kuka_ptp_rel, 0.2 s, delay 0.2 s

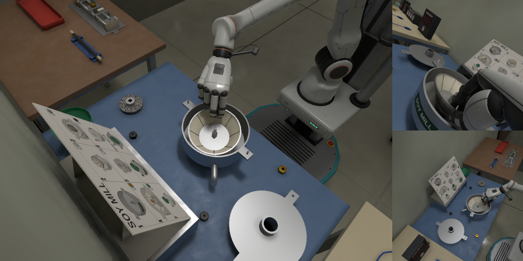R joints 35 9 114 43 70 -126, 572 -120 130, 18 19 -96, 77 58 26, 0, tips 21 56 177, 33 75 178, 8 76 177, -15 61 79, -32 59 72. Torso joints 344. Base. Camera 1032 284 888, -37 -42 -83, -78 62 4

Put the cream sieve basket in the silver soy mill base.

; hold
